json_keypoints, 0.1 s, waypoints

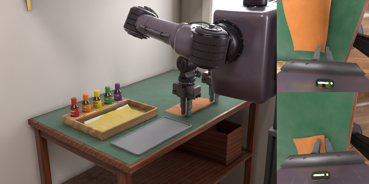R 349 -295 18, 0 0 -100, -100 4 0, 16. L 358 -91 18, 0 0 -100, -100 4 0, 16. Base. Camera -445 1079 598, 64 -70 -33, -74 -67 -3
{"right": {"points": [348.5, -295.3, 138.0, 366.6, -296.1, 18.0, 330.6, -294.6, 18.0]}, "left": {"points": [358.7, -90.9, 138.4, 340.5, -90.1, 18.4, 376.4, -91.5, 18.4]}, "base": [0.0, 0.0, 0.000]}

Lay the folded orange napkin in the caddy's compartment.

{"right": {"points": [348.4, -294.8, 137.3, 366.7, -295.9, 17.4, 330.8, -294.1, 17.3]}, "left": {"points": [358.9, -90.9, 137.8, 340.6, -89.5, 17.8, 376.5, -91.0, 17.7]}, "base": [0.0, -0.1, 0.001]}
